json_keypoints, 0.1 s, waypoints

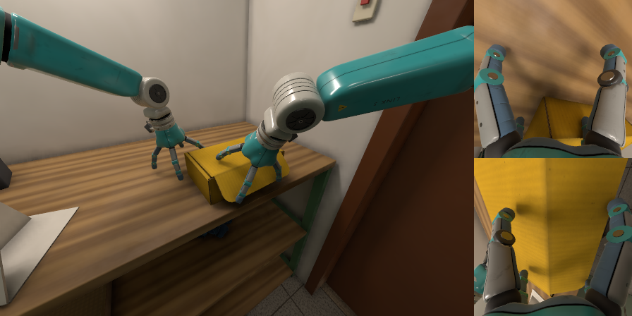R 514 -36 919, 45 30 -84, -89 27 -38, 126, tips 0 -76 122, 91 0 111, 0 92 111, -76 0 122. L 613 163 887, 16 -15 -98, 97 22 13, 126, tips 0 85 116, 84 0 116, 0 -85 116, -84 0 116. Base. Head -2 29. Camera 166 -3 1146, 87 -3 -49, -3 -100 0
{"right": {"points": [460.0, -72.6, 1019.8, 578.9, -55.9, 946.9, 449.5, -17.1, 891.2], "thumb": [0.0, -75.5, 121.6], "index": [90.7, 0.0, 111.3], "middle": [0.0, 92.3, 110.5], "ring": [-75.7, 0.0, 121.7]}, "left": {"points": [593.1, 181.2, 1004.1, 683.4, 179.8, 896.5, 542.2, 147.1, 877.7], "thumb": [0.0, 84.9, 115.5], "index": [84.4, 0.0, 115.7], "middle": [0.0, -84.6, 115.8], "ring": [-84.3, 0.0, 115.8]}, "base": [0.0, 0.0, 0.000], "head": [-0.029, 0.515]}

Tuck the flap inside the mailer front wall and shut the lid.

{"right": {"points": [456.0, -77.7, 1009.7, 578.5, -57.7, 944.0, 452.2, -16.1, 883.5], "thumb": [0.0, -75.2, 121.9], "index": [91.4, 0.0, 111.0], "middle": [0.0, 91.3, 110.6], "ring": [-77.0, 0.0, 121.4]}, "left": {"points": [593.9, 181.7, 1004.3, 683.9, 179.7, 896.6, 542.5, 147.9, 878.0], "thumb": [0.0, 84.9, 116.0], "index": [84.5, 0.0, 115.6], "middle": [0.0, -84.9, 115.6], "ring": [-84.4, 0.0, 115.6]}, "base": [0.2, 0.1, -0.001], "head": [-0.026, 0.514]}
